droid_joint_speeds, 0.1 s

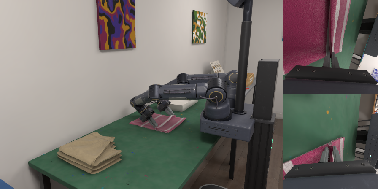R joints -21 100 -68 39 -129 -111 81, 483 -113 830, -74 1 -67, -67 1 74, 15. L joints 16 90 43 46 128 -109 -62, 475 155 830, -74 0 -68, -68 0 74, 4. Torso joints 585. Base. Camera -261 1393 1416, 55 -80 -24, -83 -56 -2

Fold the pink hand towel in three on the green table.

[-0.01, -0.02, -0.01, 0.02, -0.01, -0.01, -0.01, 0.77, 0.00, 0.00, 0.00, 0.00, 0.00, 0.00, 0.00, 0.77, 0.000, 0.000, 0.000, 0.00]
